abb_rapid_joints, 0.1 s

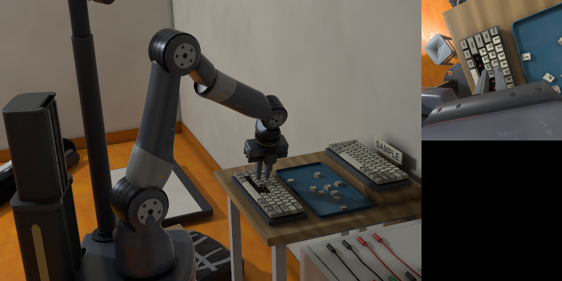R joints -33 25 98 24 54 -87, 367 288 54, -11 32 -94, 96 28 -1, 16. Torso joints 373. Camera 301 -1347 816, -4 93 -37, 100 2 -6
MoveAbsJ [-33.0,25.0,97.7,24.0,54.4,-86.8], vmax, fine, tool0;
g_MoveTo 15.5;
Set_torso [372.7];

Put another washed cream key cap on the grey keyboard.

MoveAbsJ [-31.3,26.7,93.3,22.4,52.7,-73.5], vmax, fine, tool0;
g_MoveTo 20.4;
